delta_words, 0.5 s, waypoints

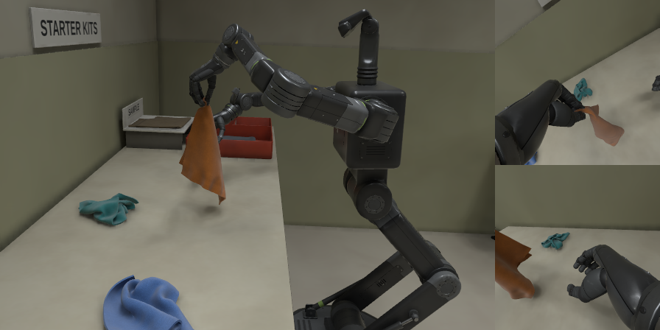R -123 410 1656, -2 71 -71, -100 0 2, 36, tips 15 21 124, 21 72 125, 4 72 125, -13 73 122, -27 74 109. L -129 220 1398, 1 98 18, 100 0 -2, 0, tips 16 -37 126, 22 -50 126, 4 -53 127, -12 -47 122, -28 -49 109. Base. Camera 602, 1 29 96, 100 -4 0

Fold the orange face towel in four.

R down 1 tipaway 0 open 1t500500500i500500501m500500500r500500499l500500500 L up 2 tipaway 0t502472489i498515494m501509496r500500500l500500500 B500500500
